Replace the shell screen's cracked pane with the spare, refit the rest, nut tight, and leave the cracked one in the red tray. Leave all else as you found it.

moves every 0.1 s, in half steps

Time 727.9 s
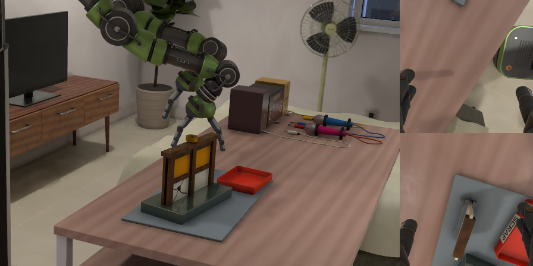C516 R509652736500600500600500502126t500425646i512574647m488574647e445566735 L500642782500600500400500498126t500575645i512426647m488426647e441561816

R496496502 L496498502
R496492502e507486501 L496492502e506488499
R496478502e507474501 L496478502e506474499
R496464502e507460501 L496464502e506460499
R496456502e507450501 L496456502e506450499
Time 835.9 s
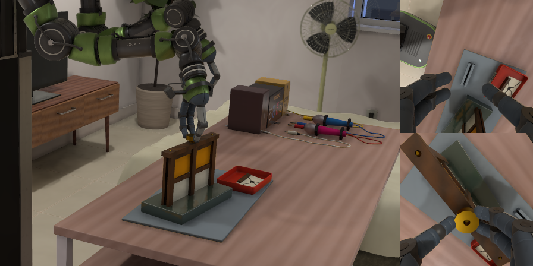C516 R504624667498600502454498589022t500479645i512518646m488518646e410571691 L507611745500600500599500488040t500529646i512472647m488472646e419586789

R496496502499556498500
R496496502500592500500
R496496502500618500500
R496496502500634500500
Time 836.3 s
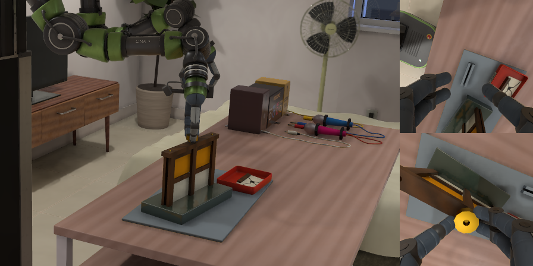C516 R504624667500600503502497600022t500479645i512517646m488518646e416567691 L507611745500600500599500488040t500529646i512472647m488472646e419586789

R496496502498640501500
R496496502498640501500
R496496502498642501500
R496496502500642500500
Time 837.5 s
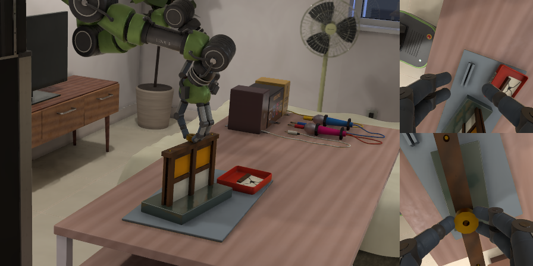C516 R504624667501600498577498436022t500479645i512517646m488518646e436543677 L507611746500600500599500488040t500529646i512472647m488472646e419585789

R497496504502642499500
R499496503502642499500
R499496503502640499500
R499496503502640499500
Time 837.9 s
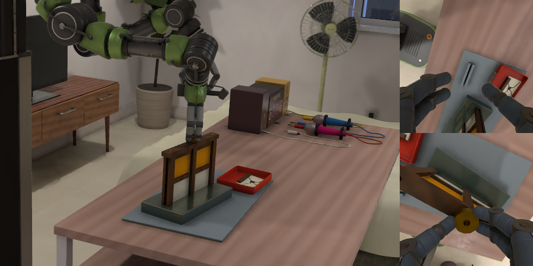C516 R504624667499600497499497400022t500479645i512517646m488518646e423558677 L507611746500600500599500488040t500529646i512472647m488472646e419585789

R499496503501640497500
R499496503501642497500
R499496503501640497500
R500496500501640497500
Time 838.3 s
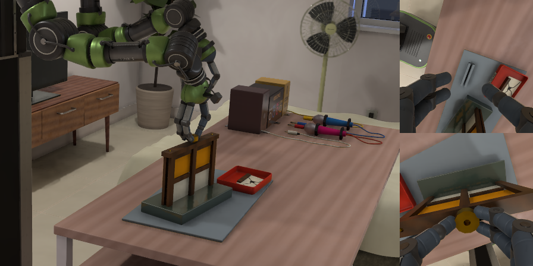C516 R504624667498600498428497430022t500479645i512518646m488519647e411569680 L507611746500600500599500488040t500529646i512472647m488472646e419585789

R500496500501638497500
R500496500501624497500
R498496501501604497500t500512496i500493498m500490497
R498496501499574498500t500504499i500498499m500496499
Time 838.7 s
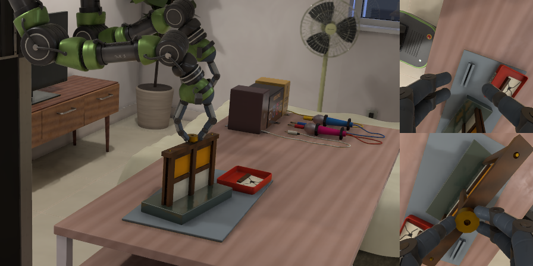C516 R504624667498600500401498490022t500479645i512518646m488519647e404574685 L507611746500600500599500488040t500529646i512472647m488472646e419585789

R498496501499546498500t500499500i500501500m500501500
Rt500498500i500502500m500502500
R498496501500510500500t500497500i500503500m500503500
Rt500496500i500504500m500503500
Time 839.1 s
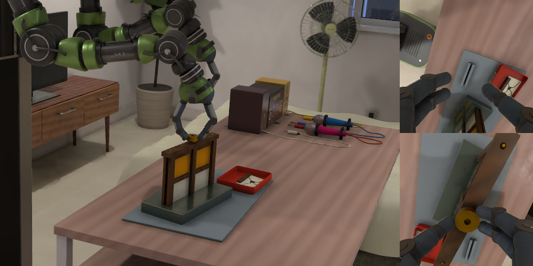C516 R504624667498600500400498504027t500477645i512521646m488522647e403574686 L507611746500600500599500488040t500529646i512472647m488472646e419585789

Rt500495500i500507500m500506499
Rt500496500
Rt500497500
hold
hold
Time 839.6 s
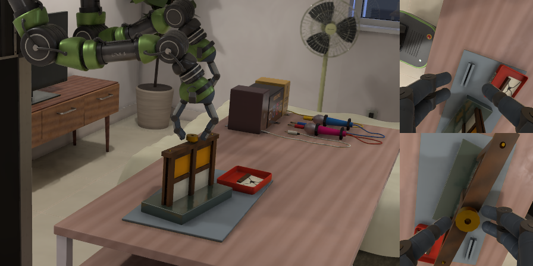C516 R504624667498600500400498505039t500472645i512528647m488528646e403574686 L507611746500600500599500488040t500529646i512472647m488472646e419585789

R497502499
hold
hold
hold
hold
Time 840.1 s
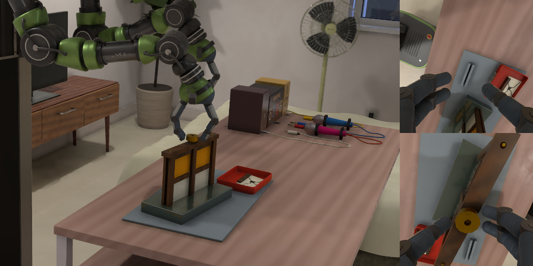C516 R504624667498600500400498505039t500472645i512528647m488528646e403574686 L507611746500600500599500488040t500529646i512472647m488472646e419585789

R496498500500472500500
R496496500500442500500
R496496500500406500500
R498496501500384500500
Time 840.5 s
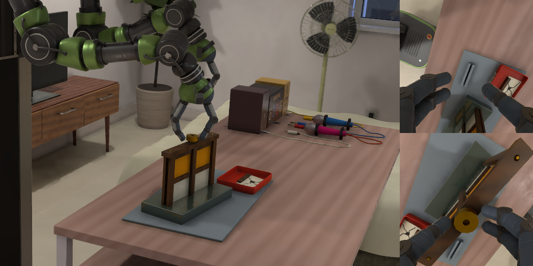C516 R503624667497600499404497473039t500472645i512528647m488528646e404574685 L507611746500600500599500488040t500529646i512472647m488472646e419585789

R498496501500370500500
R501496502500362500500
R499496503502360499500
R498496501502360499500
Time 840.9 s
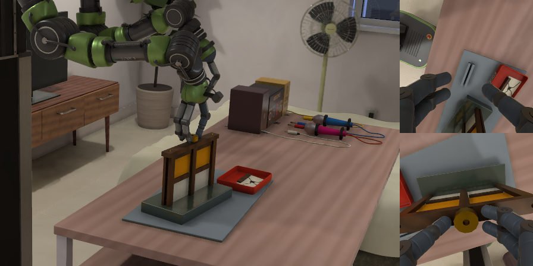C516 R504624667498600497449496414039t500472645i512528647m488528646e411568680 L507611746500600500599500488040t500529646i512472647m488472646e419585789

R496496502502360499500
R496496502502360499500
R496496502503360501500
R496496502501360502500
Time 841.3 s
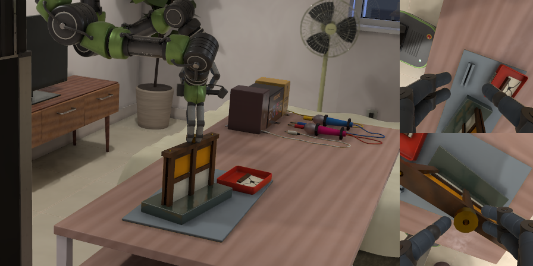C516 R504624667501600497525496403039t500472645i512528647m488528646e423558677 L507611746500600500599500488040t500529646i512472647m488472646e419585789

R496496502501360502500
R496496502501362502500
R496496502501362502500
R495496503501360502500
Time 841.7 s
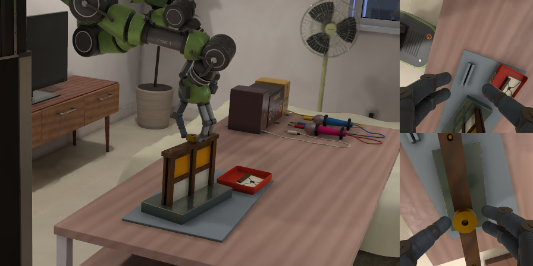C516 R504624667503600498580497440039t500472645i512528647m488528646e435543677 L507611746500600500599500488040t500529646i512472647m488472646e419585789

R494496501500360500500
R492494502500360500500
R491496500500360500500
R491496500498360501500
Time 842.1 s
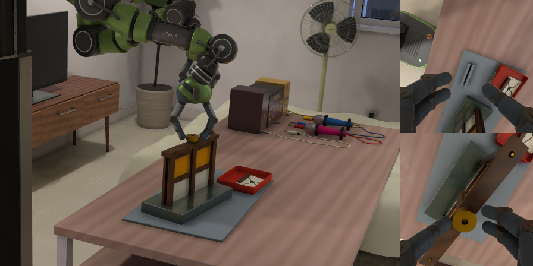C516 R504624667504600501597496524039t500472645i512528647m488528646e437543683 L507611746500600500599500488040t500529646i512472647m488472646e419585789

R493496499498360501500
R495496498498360501500
R496498500498360501500
R496498500498360501500
